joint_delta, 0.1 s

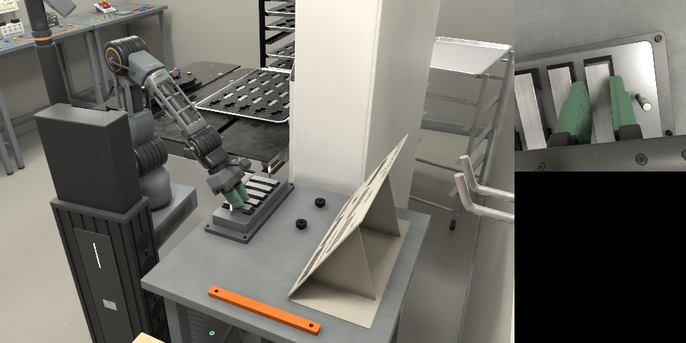R joints 106 -6 137 17 19 -25, -28 -367 976, -5 -52 -85, -99 11 -1, 21. Torso joints 448. Base. Camera -982 -821 1660, 80 34 -49, 37 -93 -3

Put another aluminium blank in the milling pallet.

R498509477463536538489 B500500500
